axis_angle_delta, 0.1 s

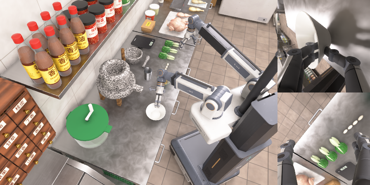R 664 -13 231, 0 0 -100, 0 100 0, 126, tips 0 -75 146, 12 74 147, -12 74 147. L 300 440 75, -58 41 -70, 58 -40 -71, 0, tips 0 6 142, 12 -9 145, -12 -9 145. Camera -446 923 1349, 57 -25 -79, -40 -92 1

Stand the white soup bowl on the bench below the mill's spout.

right rotation: 0.87 -0.50 -0.02 0.1
left position: 4.3 -1.3 0.0; rotation: -0.04 -0.01 -1.00 9.8; thumb: 0.0 -2.4 -1.6; index: 0.0 2.4 -1.3; middle: 0.0 2.2 -1.2
